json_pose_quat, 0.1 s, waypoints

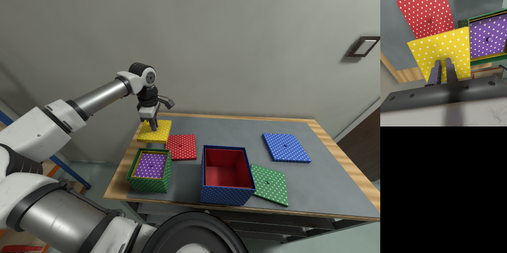R 656 190 186, -1 1 -100, -100 -1 1, 12. Base. Camera 252 6 587, 72 6 -69, 8 -100 0
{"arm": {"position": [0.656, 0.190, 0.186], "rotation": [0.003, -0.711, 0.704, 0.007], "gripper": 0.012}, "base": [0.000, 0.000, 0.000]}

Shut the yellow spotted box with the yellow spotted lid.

{"arm": {"position": [0.577, 0.189, 0.190], "rotation": [0.002, -0.706, 0.708, 0.011], "gripper": 0.000}, "base": [0.000, 0.001, 0.000]}
